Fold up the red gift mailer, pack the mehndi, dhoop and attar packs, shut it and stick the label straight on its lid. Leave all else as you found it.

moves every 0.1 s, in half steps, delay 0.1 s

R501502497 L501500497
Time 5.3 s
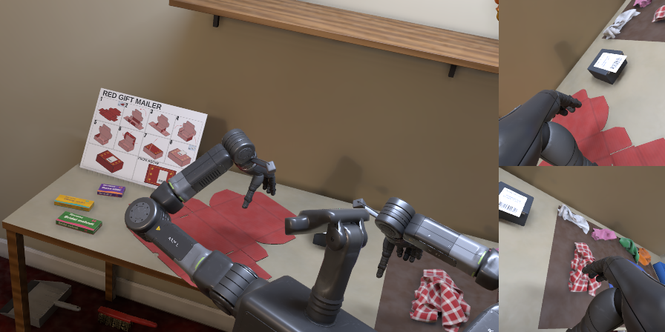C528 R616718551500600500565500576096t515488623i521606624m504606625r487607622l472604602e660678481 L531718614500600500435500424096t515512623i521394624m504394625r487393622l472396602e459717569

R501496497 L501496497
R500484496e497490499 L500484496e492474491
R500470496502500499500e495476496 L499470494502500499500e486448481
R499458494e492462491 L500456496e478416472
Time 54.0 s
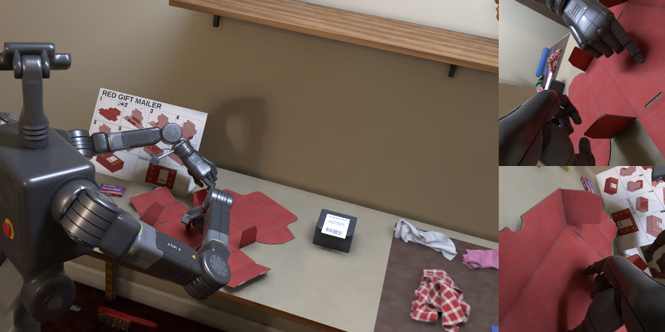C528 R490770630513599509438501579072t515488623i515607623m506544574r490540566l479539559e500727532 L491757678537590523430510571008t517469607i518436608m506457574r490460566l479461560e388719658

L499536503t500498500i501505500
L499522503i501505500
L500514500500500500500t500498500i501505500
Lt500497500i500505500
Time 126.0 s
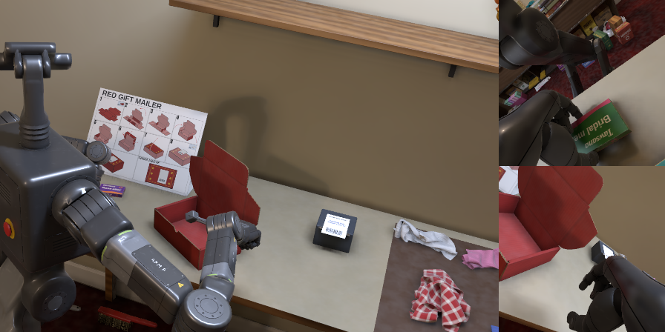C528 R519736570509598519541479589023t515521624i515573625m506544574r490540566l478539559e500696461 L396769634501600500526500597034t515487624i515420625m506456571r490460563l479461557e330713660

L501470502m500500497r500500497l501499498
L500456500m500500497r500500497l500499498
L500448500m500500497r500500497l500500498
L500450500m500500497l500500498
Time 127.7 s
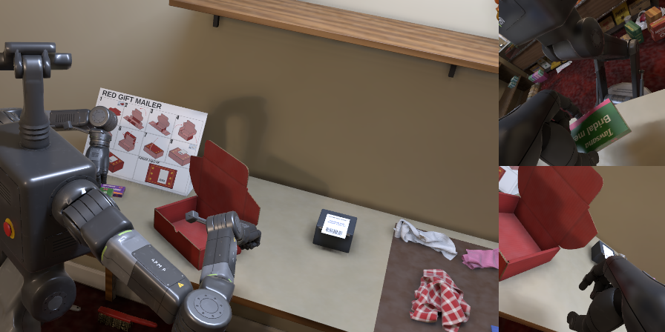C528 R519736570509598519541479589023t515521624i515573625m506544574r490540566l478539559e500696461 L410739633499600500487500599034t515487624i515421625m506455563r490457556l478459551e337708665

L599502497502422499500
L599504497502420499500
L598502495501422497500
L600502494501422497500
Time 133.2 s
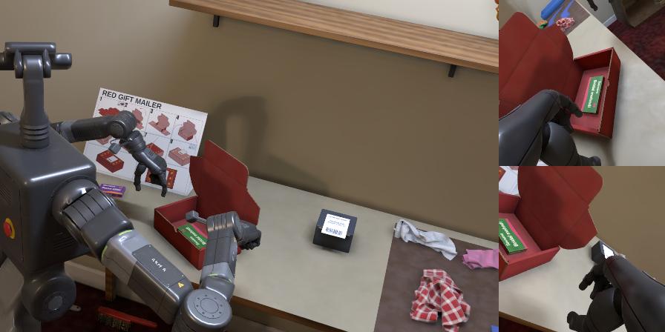C528 R519736570509598519541479589023t515521624i515573625m506544574r490540566l478539559e500696461 L444738642499600501406499533045t515494624i515413626m506456574r490460566l479461559e347712665

L389508534496576500500
L387508535498578501500
L389508534498576501500
L389508534498576501500
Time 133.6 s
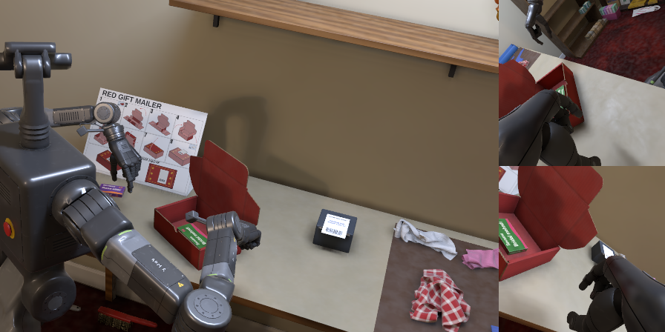C528 R519736570509598519541479589023t515521624i515573625m506544574r490540566l478539559e500696461 L418739650501600501442500582045t515494624i515413626m506456574r490460566l479461559e332704664

L387508535498578501500
L390510536499576503500
L394518533499572503500
L409550528499562503500
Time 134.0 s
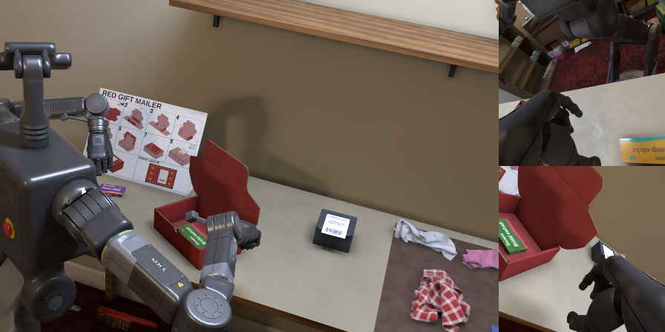C528 R519736570509598519541479589023t515521624i515573625m506544574r490540566l478539559e500696461 L395740657501600501494499600045t515494624i515413626m506456574r490460566l479461559e324698662

L430580520499548503500
L460584511499526503500
L484564505
L498538501
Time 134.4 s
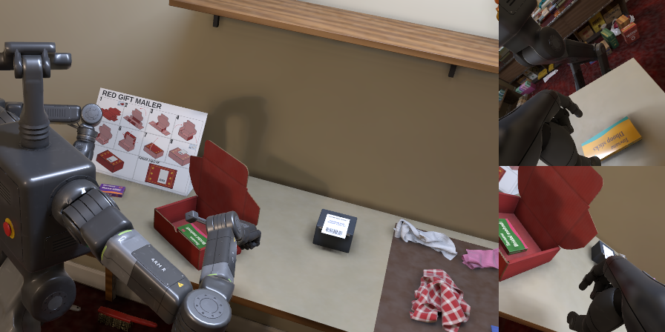C528 R519735570509598519541479589023t515521624i515573625m506544574r490540566l478539559e500696461 L386754660501600500516500599045t515494624i515413626m506456574r490460566l479461559e322700661

L502514499501500502500
hold
L500502500t500501500
L498504501
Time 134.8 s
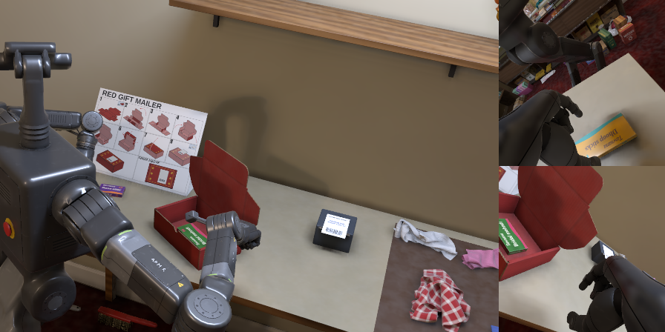C528 R519735570509598519541479589023t515521624i515573625m506544574r490540566l478539559e500696461 L386757660500600500516500599045t515494624i515413626m506456574r490460566l479461559e322701661

L495518503500498500500
L493532504500496500500
L495542503
L498546501t500498500i500501500
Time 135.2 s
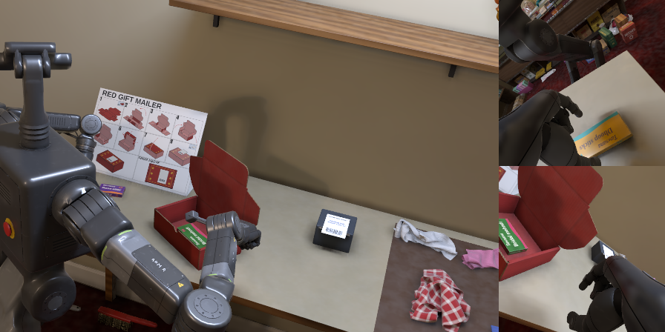C528 R519735570509598519541479589023t515521624i515573625m506544574r490540566l478539559e500696461 L385762661500600500514500599045t515494624i515413626m506456574r490460566l479461559e322702660

L500540500t500496500i500504500
L500532500t500496500
L500518500t500496500i500504500
L500508500t500496500i500504500
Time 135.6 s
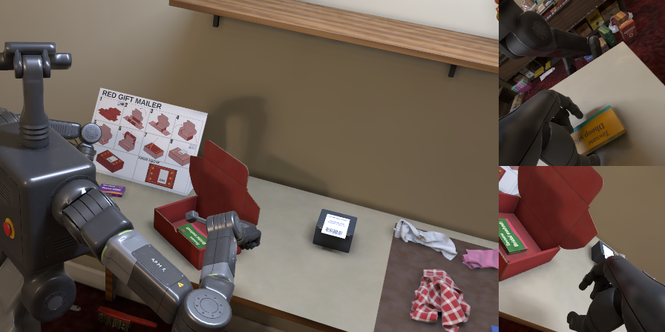C528 R519736570509598519541479589023t515521624i515573625m506544574r490540566l478539559e500696461 L385768661500600500514500599039t515490624i515417626m506456574r490460566l479461559e323704659

Lt500496500i500504500
Lt500497500i500504500
Lt500497500i500505500
Lt500496500i500505500
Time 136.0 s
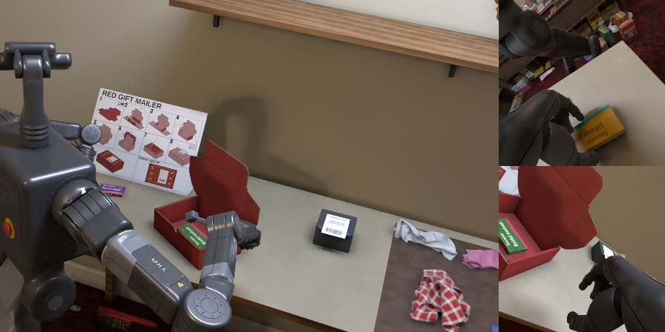C528 R519736570509598519541479589023t515521624i515573625m506544574r490540566l478539559e500696461 L384768661500600500514500599032t515486624i515422626m506456574r490460566l479461559e323704659

Lt500496500i500506500
Lt500496500i500506500
Lt500496500i500506500
Li500504499
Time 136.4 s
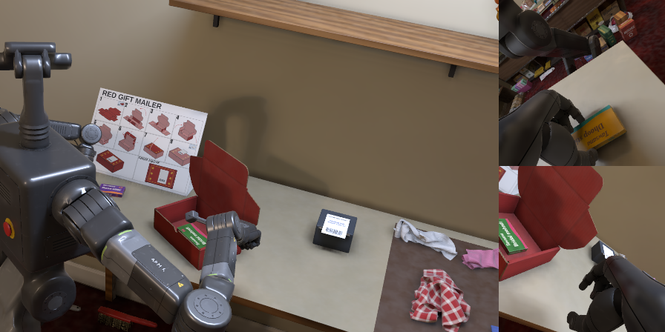C528 R519736570509598519541479589023t515521624i515573625m506544574r490540566l478539559e500696461 L384768661500600500514500599027t515483625i515427626m506456574r490460566l479461559e323704659

Lt501492499i501507498m500500498r500500498l500499498
Lt501488498i501511497m500500497r500500497l501500497
Lm500500497r500500497l501499497
Lt501487498i501512498m500500497r500500497l501499497
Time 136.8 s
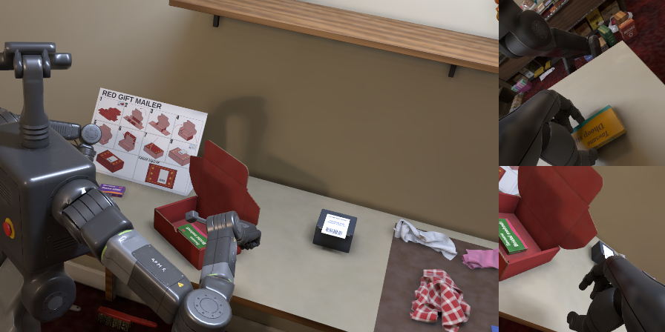C528 R519736570509598519541479589023t515521624i515573625m506544574r490540566l478539559e500696461 L384768661500600500514500599025t515482624i515428625m506456571r490460563l479461557e323704659

L500494500m500500497r500500497
L500484500t500488498m500500497r500500497l500500498
L501470502
L502456499m500500497r500499497l500500498
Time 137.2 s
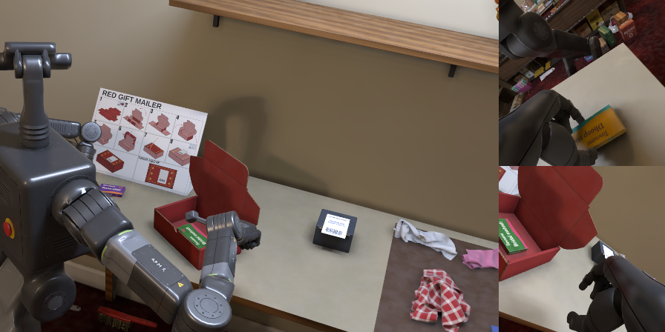C528 R519736570509598519541479589023t515521624i515573625m506544574r490540566l478539559e500696461 L384765661500600500515500599025t515482624i515428625m506456568r490460560l479460554e322703660

L502448499
L500448500m500500497r500499498l500499498
L500468500
L500490500m500499498r500499499l500499499
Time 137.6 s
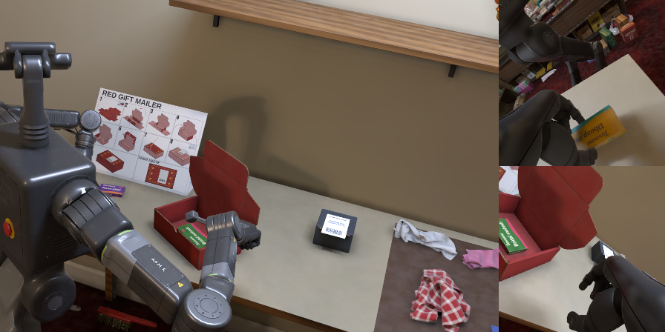C528 R519735570509598519541479589023t515521624i515573625m506544574r490540566l478539559e500696461 L384755661500600500515500599025t515482624i515428625m507456564r490459557l478459552e321699660

hold
hold
Lm500500499r499499499
hold
L503502501
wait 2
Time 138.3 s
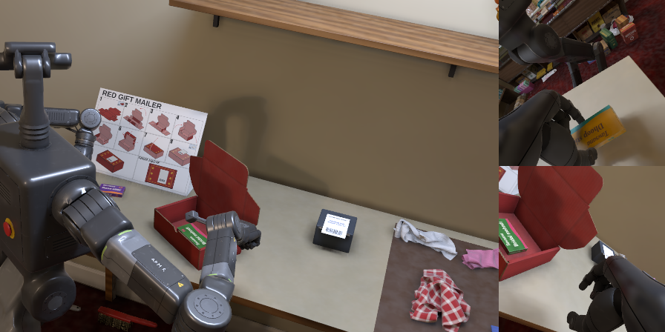C528 R519735570509598519541479589023t515521624i515573625m506544574r490540566l478539559e500696461 L385755661500600500515500599026t515482624i515428625m507455563r490457556l478459551e321699660

hold
L500468500
L508434497500496500500
R500502500 L542426488500472500500
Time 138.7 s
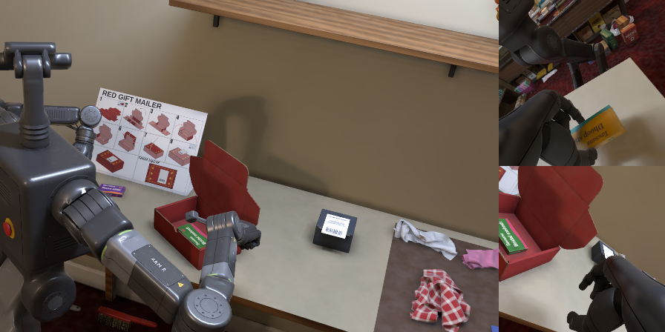C528 R519735570509598519541479589023t515521624i515573625m506544574r490540566l478539559e500696461 L385748661500600500513500599025t515482624i515428625m507455563r490457556l478459551e321697661

L581440475500446500500
L606466467500430500500e532516513
L617486465500422500500
L619498464499418498500
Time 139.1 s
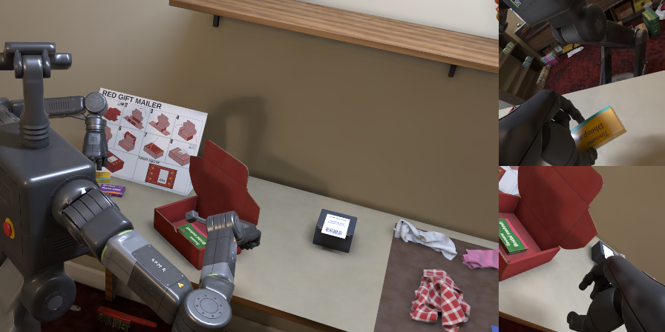C528 R519736570509598519541479589023t515521624i515573625m506544574r490540566l478539559e500696461 L405739654499600501468499595025t515482624i515428625m507455563r490457556l478459551e328701663

L619502464499418498500
L619502464501420497500
L621502464502418499500
L621502464502418499500
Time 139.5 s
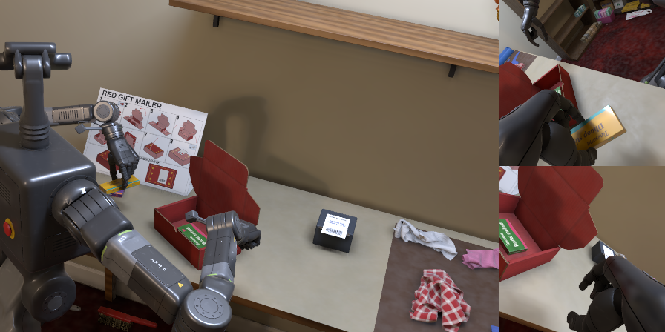C528 R519735570510598519541479589023t515521624i515573625m506544574r490540566l478539559e500696461 L430739647499600500420499560025t515482624i515428625m507455563r490457556l478459551e339708665

L620502462501418497500
L619502464501420497500
L620502465502420499500
L623502463503418498500
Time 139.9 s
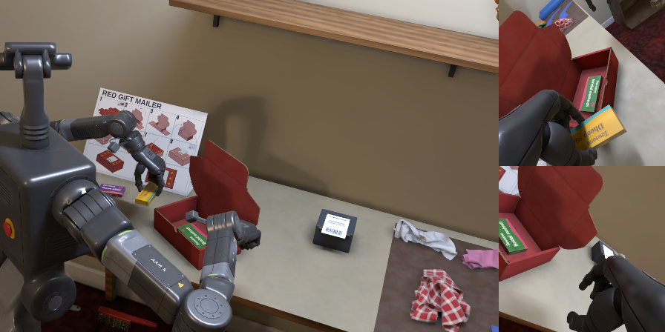C528 R519736570510598519541479589023t515521624i515573625m506544574r490540566l478539559e500696461 L459738638499600499400499499025t515482624i515428625m507455563r490457556l478459551e362716665

L623502463503416498500
L621508464503418498500
L615524466502422499500
L585566473503440501500
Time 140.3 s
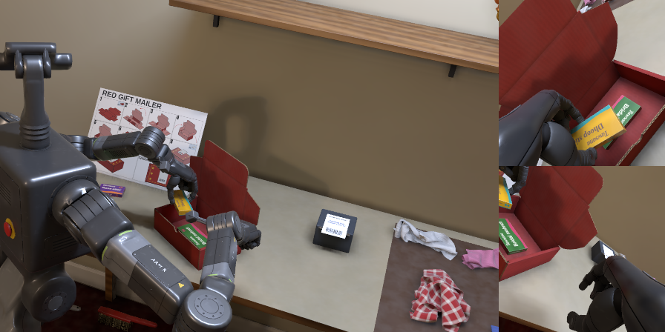C528 R519736570509598519541479589023t515521624i515573625m506544574r490540566l478539559e500696461 L481740631500600499413499451025t515482624i515428625m507455563r490457556l478459551e394722654

L553604483504460500500
L522608493503482498500
L504588500502494499500
L498556501
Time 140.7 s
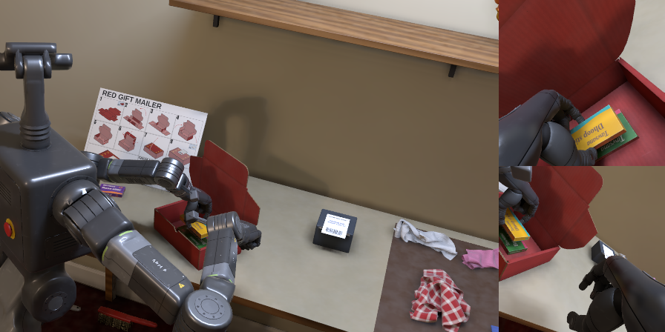C528 R519736570509598519541479589023t515521624i515573625m506544574r490540566l478539559e500696461 L488761629500600500424499435025t515482624i515428625m507455563r490457556l478459551e398730644

L498534501t500491499i501509499
L498516501t500497500i500503500
Lt500501500i500499500
Lt500501500
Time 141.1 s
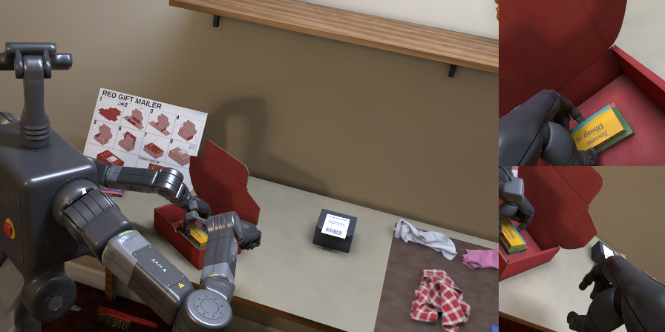C528 R519736570509598519541479589023t515521624i515573625m506544574r490540566l478539559e500696461 L488763629500600500424500435028t515483625i515427626m507455563r490457556l478459551e397731644

Lt500502500i500498500
Lt500502500i500498500
Lt500505500i500493500m500500502r500501501l500501501
Lt500504500m500501506r500503503l500501504
Lt500501500m500502507r500502506l500501503
Lm500501507l501501506
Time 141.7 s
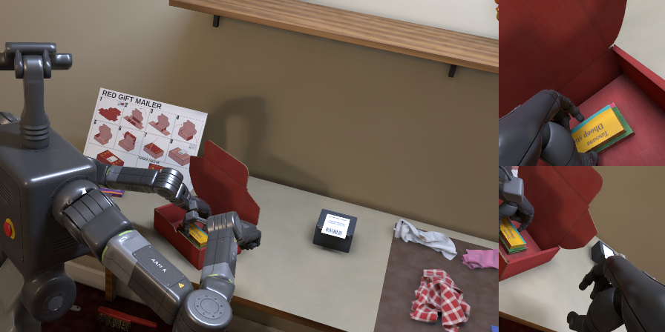C528 R519736570509598519541479589023t515521624i515573625m506544574r490540566l478539559e500696461 L488763629500600500424500435035t514488625i515420626m507456567r490460559l478460554e397731644

Lm500500505l501501504
Lm500499504r500500502l501501504
Lr500500502
Lr500500502
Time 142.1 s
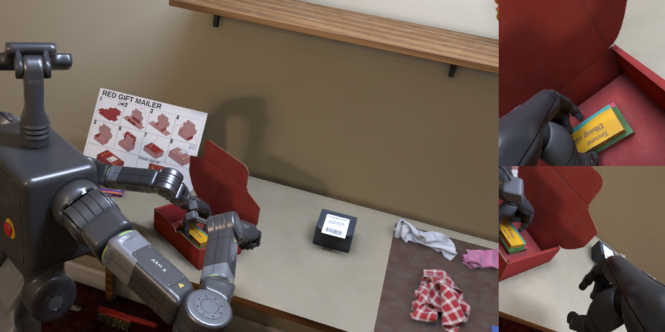C528 R519736570509598519541479589023t515521624i515573625m506544574r490540566l478539559e500696461 L488763629500600500424500435035t515487625i515419626m506456574r490460564l479461559e397731644

Lr500500502
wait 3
L497500499
hold
hold
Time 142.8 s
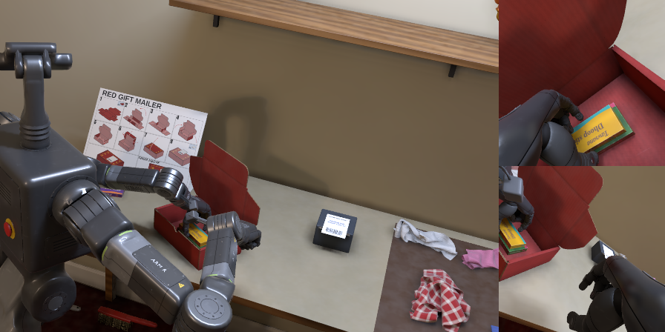C528 R519736570509598519541479589023t515521624i515573625m506544574r490540566l478539559e500696461 L488763629500600500424500435035t515487625i515419626m506456574r490460565l479461560e397731644

hold
L499488503e504490510
L498468501
L498438501
L497412502t500503500i500497500
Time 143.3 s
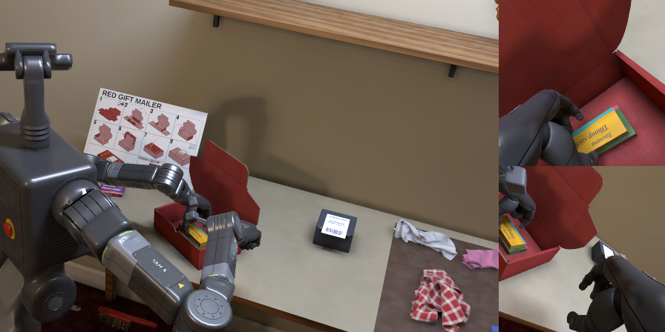C528 R519736570509598519541479589023t515521624i515573625m506544574r490540566l478539559e500696461 L488754629500600500424500435035t515487625i515419626m506456574r490460566l479461560e399728645

L481400514500494500500t500509500i500492500
L458404531500488500500t500511500i500490500
L427442553500478500500e462480538
L404482569498472501500e431496541
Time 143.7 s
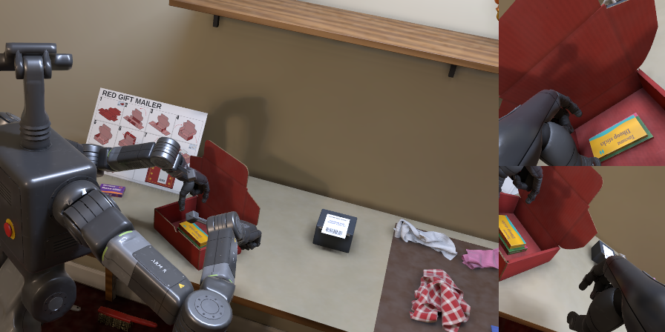C528 R519736570509598519541479589023t515521624i515573625m506544574r490540566l478539559e500696461 L477737637500600500432500427051t514498625i515409626m506456574r490460566l479461560e398722651

L392504577498468501500e412508536
L391508578500466500500e407510532
L392508577501466502500e405504526
L392510577499468503500e401500522
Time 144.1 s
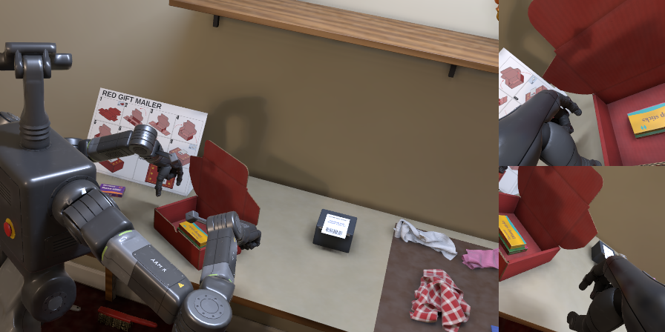C528 R519736570509598519541479589023t515521624i515573625m506544574r490540566l478539559e500696461 L457738651500600500448500414052t514499625i515409626m506456574r490460566l479461560e378724658

L392508577501468502500e398494519
L392510577501468502500e396490515
L395508577500468500500e398482510
L395506577500468500500e396476504
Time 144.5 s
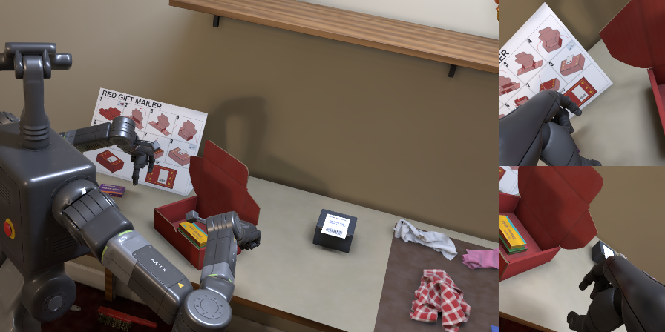C528 R519736570509598519541479589023t515521624i515573625m506544574r490540566l478539559e500696461 L435739668500600500470500405052t514499625i515409626m506456574r490460566l479461560e356722661

L394508576501468502500e398470500
L399516573501468502500e401466493
L420548557500474500500
L443578540500482500500
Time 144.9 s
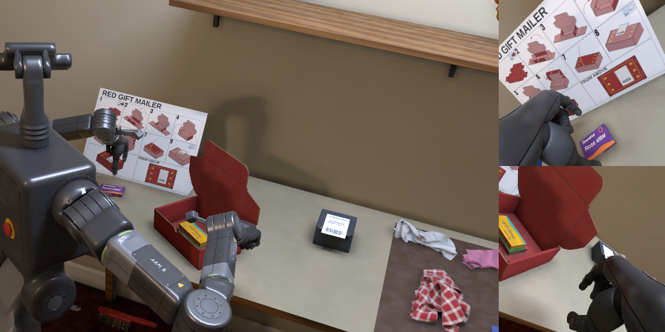C528 R519735570510598519541479589023t515521624i515573625m506544574r490540566l478539559e500696461 L414744683500600500491500400052t514499625i515409626m506456574r490460566l479461560e335716660

L471582521
L489562509
L500534500
hold
